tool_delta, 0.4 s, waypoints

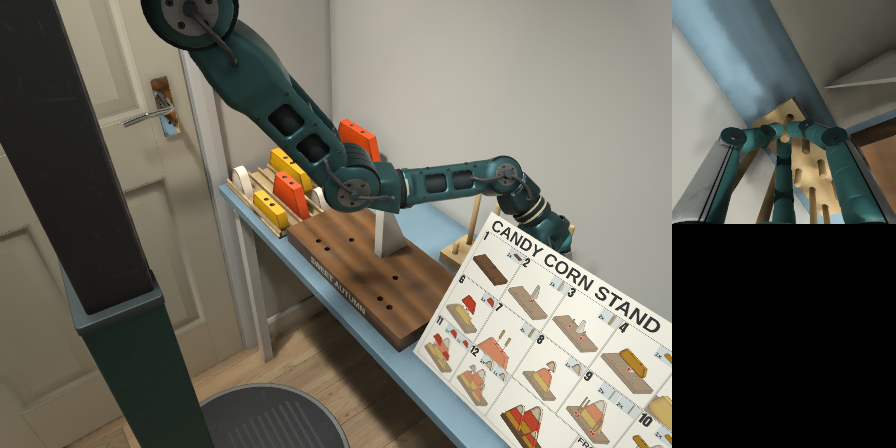R 375 691 663, 20 98 -9, -87 22 44, 5, tips 0 -9 151, 10 6 151, -10 6 151. Base. Camera 780, -1 63 78, 100 2 0

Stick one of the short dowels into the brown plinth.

R480536452497501496510t500520487i474485480m527485479 B500500500
